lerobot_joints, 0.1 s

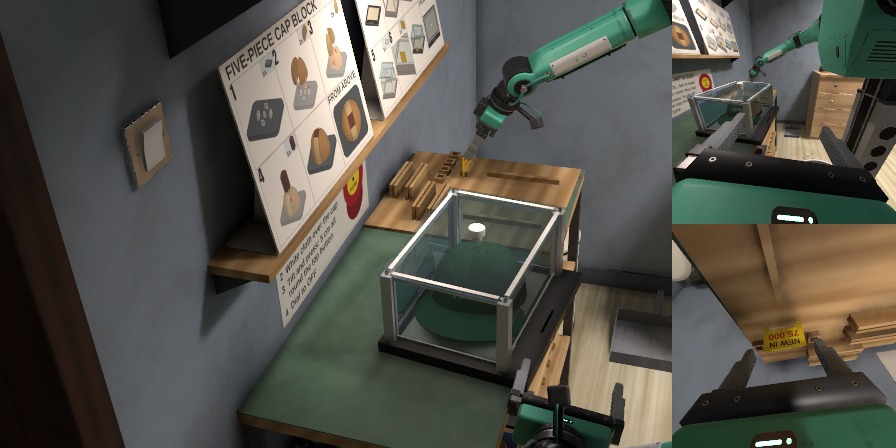R joints 82 77 -109 89 -106 35 -153, 608 -594 884, 50 -4 -87, 8 100 0, 86. L joints 28 97 -75 118 -1 67 -145, 300 327 1014, 0 -100 -6, -99 1 -14, 110. Torso joints 696. Base. Camera 250 1222 1810, 32 -79 -52, -94 -32 -9
{"right_j1.pos": 81.7, "right_j2.pos": 77.0, "right_j3.pos": -108.9, "right_j4.pos": 88.6, "right_j5.pos": -106.2, "right_j6.pos": 35.1, "right_j7.pos": -153.2, "right_grip.pos": 78, "left_j1.pos": 28.5, "left_j2.pos": 97.3, "left_j3.pos": -74.9, "left_j4.pos": 118.2, "left_j5.pos": -0.7, "left_j6.pos": 66.5, "left_j7.pos": -144.7, "left_grip.pos": 100, "t1.pos": 695.9, "forward.pos": 0.0, "left.pos": 0.0, "turn_left.pos": 0.0}

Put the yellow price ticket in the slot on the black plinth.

{"right_j1.pos": 81.3, "right_j2.pos": 76.4, "right_j3.pos": -108.9, "right_j4.pos": 87.3, "right_j5.pos": -105.6, "right_j6.pos": 34.4, "right_j7.pos": -153.8, "right_grip.pos": 78, "left_j1.pos": 28.4, "left_j2.pos": 97.4, "left_j3.pos": -75.0, "left_j4.pos": 118.2, "left_j5.pos": -0.7, "left_j6.pos": 66.6, "left_j7.pos": -144.7, "left_grip.pos": 100, "t1.pos": 695.9, "forward.pos": 0.0, "left.pos": 0.0, "turn_left.pos": 0.0}
